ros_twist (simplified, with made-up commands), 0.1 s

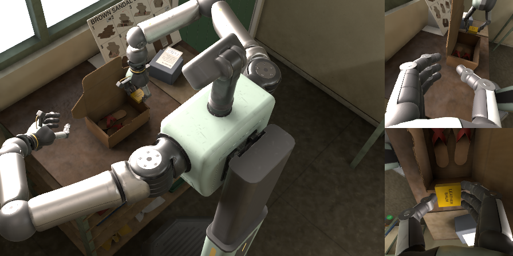R 514 -119 963, 0 -1 -100, 100 -2 0, 45, tips 0 -32 145, 23 31 147, 0 31 147, -23 31 147. L 558 216 1032, 24 -85 -46, -96 -27 0, 30, tips 0 25 145, 23 -23 146, 0 -23 146, -23 -23 147. Base. Camera -338 644 2348, 35 -47 -81, -73 -68 8

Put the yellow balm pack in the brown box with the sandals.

right_twist: {linear: {x: 0.040, y: 0.224, z: -0.048}, angular: {x: 0.00, y: 0.00, z: 0.00}}
right_gripper: {position: 0.030}
right_thumb: {thumb_x: 0.000, thumb_y: 0.000, thumb_z: 0.000}
right_index: {index_x: 0.000, index_y: 0.000, index_z: 0.000}
right_middle: {middle_x: 0.000, middle_y: 0.000, middle_z: 0.000}
right_ring: {ring_x: 0.000, ring_y: 0.000, ring_z: 0.000}
left_twist: {linear: {x: 0.000, y: 0.000, z: 0.000}, angular: {x: 0.00, y: 0.00, z: 0.00}}
left_gripper: {position: 0.030}
left_thumb: {thumb_x: 0.000, thumb_y: 0.000, thumb_z: 0.000}
left_index: {index_x: 0.000, index_y: 0.000, index_z: 0.000}
left_middle: {middle_x: 0.000, middle_y: 0.000, middle_z: 0.000}
left_ring: {ring_x: 0.000, ring_y: 0.000, ring_z: 0.000}
cmd_vel: {linear: {x: 0.000, y: 0.000}, angular: {z: 0.00}}
